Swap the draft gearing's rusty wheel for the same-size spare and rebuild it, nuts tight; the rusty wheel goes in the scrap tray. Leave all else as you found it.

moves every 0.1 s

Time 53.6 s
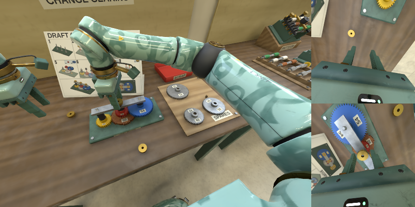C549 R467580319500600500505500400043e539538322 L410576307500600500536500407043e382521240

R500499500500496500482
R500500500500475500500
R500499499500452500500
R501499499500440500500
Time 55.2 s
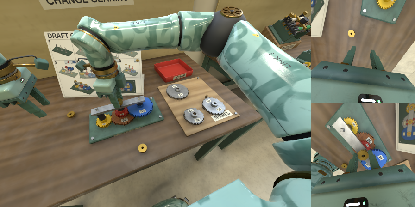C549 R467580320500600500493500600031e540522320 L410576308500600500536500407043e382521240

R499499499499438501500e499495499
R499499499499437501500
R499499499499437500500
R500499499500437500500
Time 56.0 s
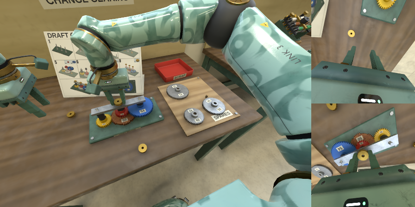C549 R467579320500600501404500471030e540516318 L410576307500600500536500407043e382521240

R500499498499445500513
R500499498499487500500
R500499499500533500500e501506502
R500499500501558500500
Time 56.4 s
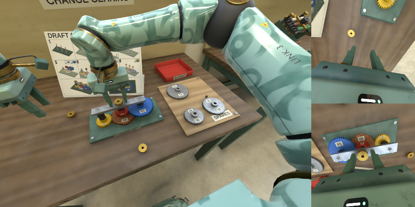C549 R467579319500600500404500471043e539517319 L410576307500600500536500407043e382521240

R500499500500563500500
R501499500500563500500
R501499500500562500500
R501500499500562500500
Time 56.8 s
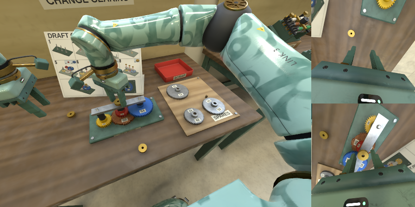C549 R467579320500600500418500557043e540519319 L410576307500600500536500407043e382521240

R500500499500562500500
R500500499501562500500
R500500499501563499500
R500499499500562500500e500511503
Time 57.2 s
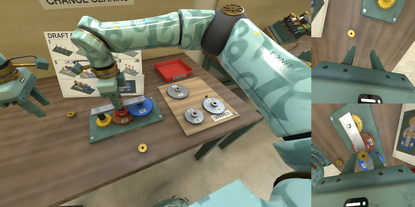C549 R467580319500600500494500600043e540521320 L410576307500600500536500407043e382521240

R500499500500562500500
R501500500500563500500
R500499499501563500500
R500499499501562500500
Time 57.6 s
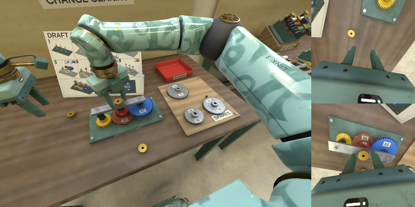C549 R467579319500600501575500567043e540525321 L410575307500600500536500407043e382521240

R500500500500562499500
R501500500500562499500
R501500499500562500500
R500499499501562500500e500514501
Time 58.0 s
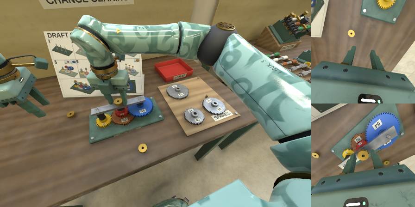C549 R467579319500600500599500484043e540529321 L410576307500600500536500407043e382521240

R500499500501563500500
R500500499500563500500
R501500499500562500500
R501500499500563499500
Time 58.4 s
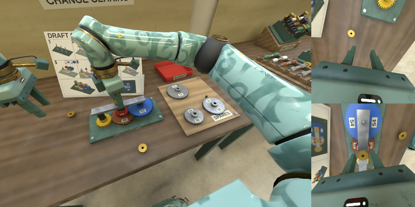C549 R467579320500600500548500412043e540535322 L410576307500600500536500407043e382521240

R500500499500558499500
R500500499500537500500
R500499499500515500500
hold
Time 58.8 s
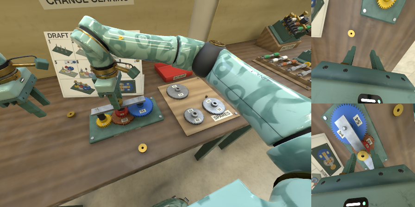C549 R467579319500600500505500400043e539538322 L410576307500600500536500407043e382521240

hold
R501500500500474500482
R501499500500449500500
R500499499500438501500
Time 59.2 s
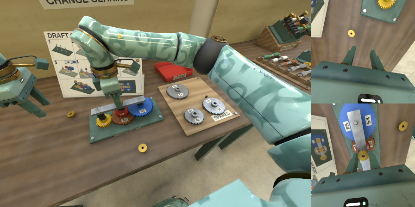C549 R467580320500600500549500413031e539535322 L410576307500600500536500407043e382521240

R500499499500438501500
R500498499500438500500
R501498499500438500500e500491500
R500498499500438500500
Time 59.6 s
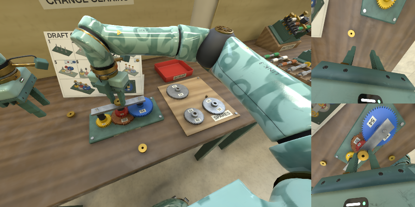C549 R467579319500600500599500483031e540530321 L410576307500600500536500407043e382520240

R500498499500438500500
R500498499500437500500
R500498499500437500500
R500498499500438501500
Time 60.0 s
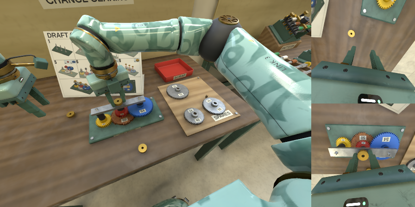C549 R468579319500600500574499567031e540525321 L410575307500600500536500407043e382520239

R500498499499438501500
R499498499499437500500
R499498499500437500500
R499498499500437501500
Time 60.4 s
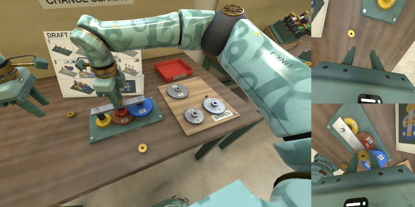C549 R468579319500600500493500600031e540521320 L410575307500600500536500407043e382521239

R499498499499437501500
R499498499499437501500
R499498499500437500500
R499498499500438500500
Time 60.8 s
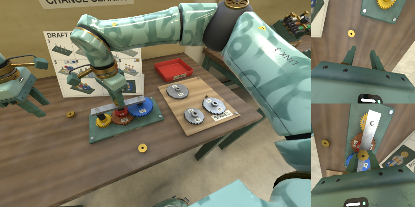C549 R467579319500600500418500557031e540518319 L410575307500600500536500407043e382521239

R500498498500438500500
R500498498499437500500
R500498498499437500500
R500498498499438500500
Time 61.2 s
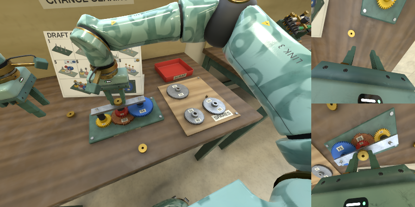C549 R468579319500600500404500471031e540516318 L410576307500600500536500407043e382521239

R500498498500446500512
R500498498500487500500e501503501
R500499499500533500500
R500500501500558500500
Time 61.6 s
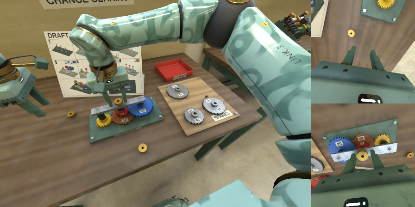C549 R467579319500600500404500471043e539516318 L410576307500600500536500407043e382521240

R501500500500563500500
R501499499500562500500
R501499499500563500500
R500500500501563500500
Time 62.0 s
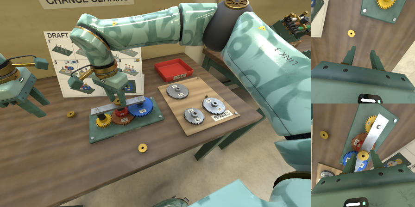C549 R467579319500600500418500557043e540518319 L410576307500600500536500407043e382521240

R500500499501562500500
R500500499501562500500
R501499499500562500500
R500499500500563500500
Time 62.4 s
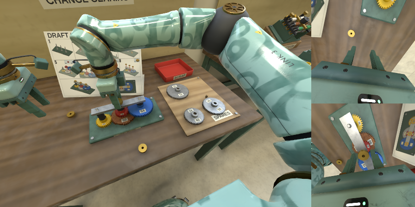C549 R467579319500600500494500600043e540521320 L410576307500600500536500407043e382521240

R500499500500563500500e499509502
R500500499501562500500
R500500499501562500500
R501500499500563500500
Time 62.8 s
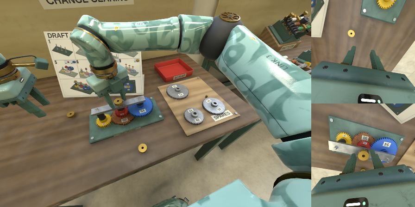C549 R467579319500600500575500566043e540524321 L410576307500600500536500407043e382521240

R501499500500562500500
R500499500500562500500e499512502
R500499499500562499500
R500500499500563499500
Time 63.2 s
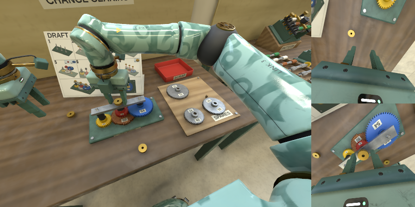C549 R467579319500600500599500483043e540529321 L410576307500600500536500407043e382521240

R500500499501562500500
R501500499501562500500
R501499500500562500500
R500500500500562500500e497515500
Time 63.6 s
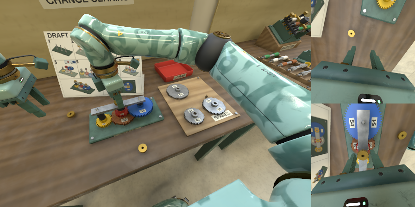C549 R467579320499600500548500412043e540533322 L410576307500600500536500407043e382521240

R500500499500558499500
R500500499500537499500
R500499499500515500500
hold
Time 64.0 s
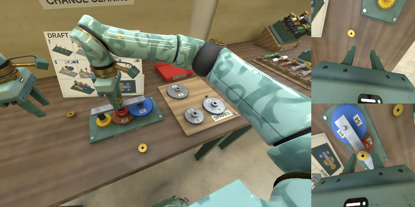C549 R467579319500600500505500400043e539537322 L410576307500600500536500407043e382521240

hold
R501499500500474500483
R501499500500449500500
R500499499500438500500
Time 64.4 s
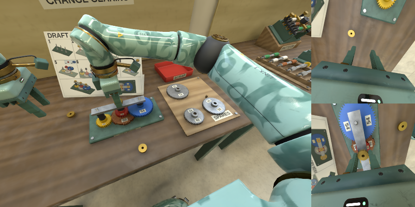C549 R467579320500600500549500413031e539535322 L410576307500600500536500407043e382521240

R500499499500438500500
R500498499500437500500
R500498499500438500494
R500498499500438501500
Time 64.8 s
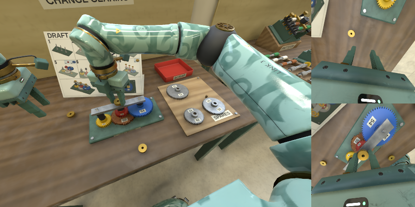C549 R467579319500600500599500484031e540529321 L410576307500600500536500407043e382521240

R500498499500438501500e500491499
R500497499500437500500
R500497499500438500500
R500497499500438500500
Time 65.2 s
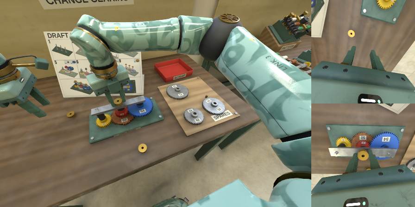C549 R467579319500600500574500567031e540525321 L410576307500600500536500407043e382521240

R500497499499437500500
R500497499499437500500
R499496499500437501500
R499496499500438501500e500495499
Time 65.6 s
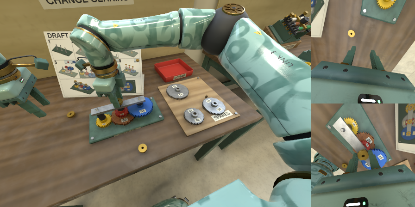C549 R467579319500600501493499600031e540521320 L410576307500600500536500407043e382521240

R499496499499437501500
R499496499499438500500
R499496499500438501500
R499496499500438501500
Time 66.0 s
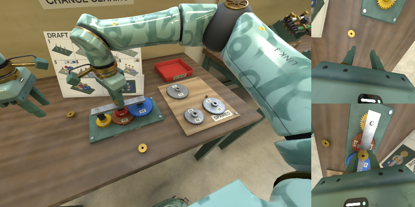C549 R467579319500600500418500557031e540519319 L410576307500600500536500407043e382521240

R500496499499438500500
R500495499500438500500
R500495498500437500500
R500495499500437500500
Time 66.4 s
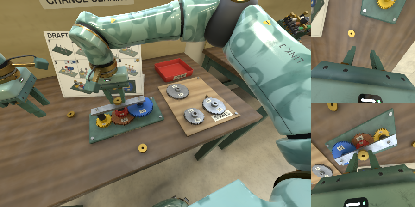C549 R467578319500600501404500471031e540516318 L410576307500600500536500407043e382521240

R500499499499441500500
R500499499499463500500
R500499499500486500500
hold
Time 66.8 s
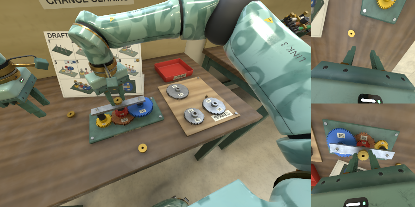C549 R467578319500600500427500432031e539514318 L410576307500600500536500407043e382521240

hold
R502490499
R505482496
R518482488
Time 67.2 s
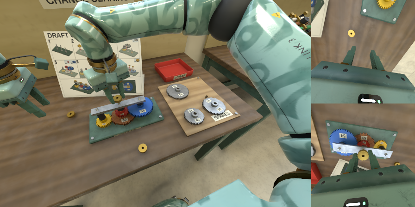C549 R469573318500600500426500432031e541512317 L410576307500600500536500407043e382521240

R531489479 L502499500
R541495473 L511499501
R545498470 L522499503
R547499469 L535499506
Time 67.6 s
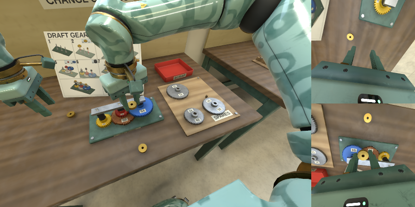C549 R486571307499600501426500432031e555509319 L416576308500600500536500407043e383521242

R547501469 L546499509
R543511471 L552499510
R537522475e527516504 L554500510
R523537484 L554500510
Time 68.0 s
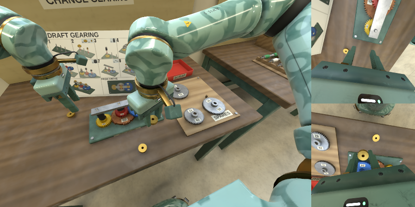C549 R502578297500600501426500432031e569511320 L437575313500600500536500407043e391520253

R510548493 L555499511
R503549497 L553499510500500499500
R501544498 L552499509
R501535499 L545499508
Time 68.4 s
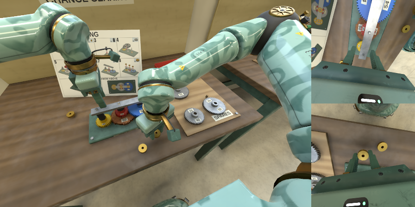C549 R503597296500600500426500432031e568522323 L459575317500600500536500407043e405519265

R501526499 L537499507
R500517499 L525500504
R500511499 L515499502
R500506500 L507499501
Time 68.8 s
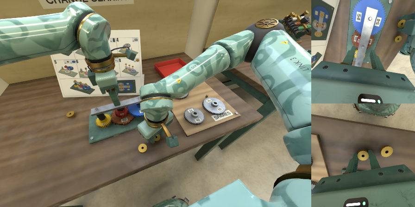C549 R503604296500600500426500432031e567528324 L469575319500600500536500407043e413520271

hold
hold
hold
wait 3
L500506500
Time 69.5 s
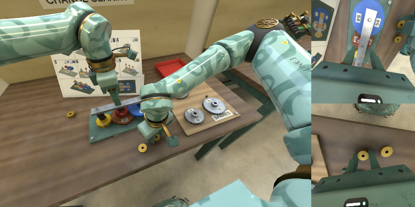C549 R503604296500600500426500432031e567528324 L469575319500600500536500407043e413520271

L500513500
L500517499
L500517499
L500514500
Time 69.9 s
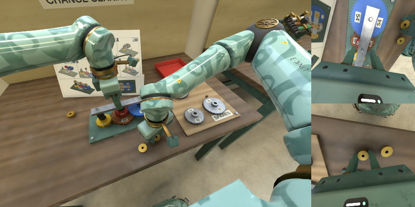C549 R503604296500600500426500432031e567528324 L469582319500600500536500407043e413523272

L500509500
L500504500
hold
hold
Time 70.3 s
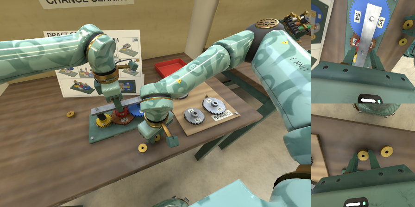C549 R503604296500600500426500432031e567528324 L469584319500600500536500407043e413525272

R500502499500500500512 L500499500500500500477
hold
hold
L501499499
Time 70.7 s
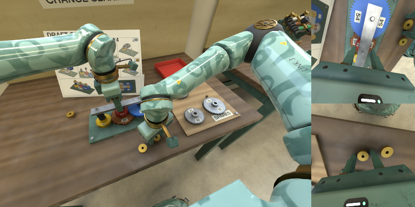C549 R503605296500600500426500432043e566528324 L469584319500600500536500407043e413525272

hold
hold
hold
hold
L500498499500500500491
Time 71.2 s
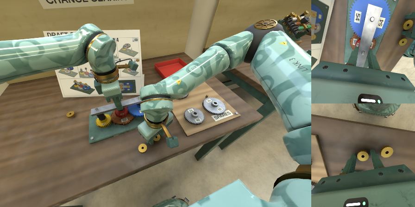C549 R503605296500600500426500432043e566528324 L469584319500600500536500407028e413525272

L500490499
L500479498e500493498
L498471492e497487495
R501498499 L495473483
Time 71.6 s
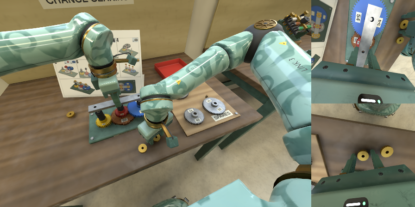C549 R503605296500600500426500432043e566528324 L468578318500600500536500407028e412522271

R500489499500501500500 L490481468
R500478500500503500500 L485491455
R500463500500506500500 L482497447
R499452500500508500500 L482499445
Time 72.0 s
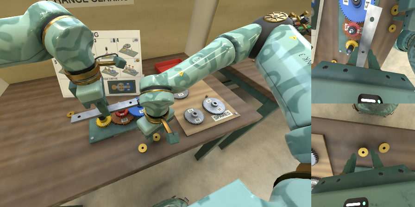C549 R504596296500600500423500436043e568523323 L463574302500600501536501407028e401520262

R497447504500510500500 L483506447
R493449511500512500496 L484516453
R486462526500515499500 L489534469
R479477539500517499500 L495547484
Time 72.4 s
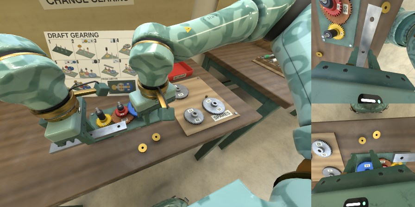C549 R500577302500600500414500450039e570513321 L457581284500600501536500407028e390525254

R475491546500518500500 L499551495
R474497547500517500500 L500546498
R478500541501515500500 L500536499
R481500533501512500500 L500527499
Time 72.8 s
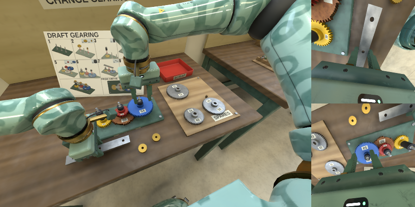C549 R490574319500600499404500472039e562513321 L456601282500600500536500407028e389536254

R487500523501508500500 L500518499
R493500515501505500500 L500511499
R497501507 L500504500
hold
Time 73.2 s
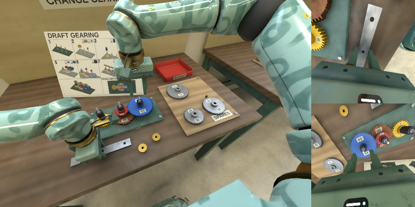C549 R486574327500600500402500480039e558514321 L456606282501600500536500407028e389539255

hold
R500499500
hold
hold
hold
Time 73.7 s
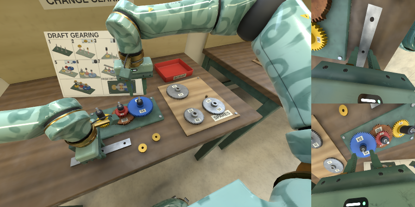C549 R486574327500600500402500480039e558514321 L456606282501600500536500407028e389539255

R500509500
R500518500
R501525500
R501525499
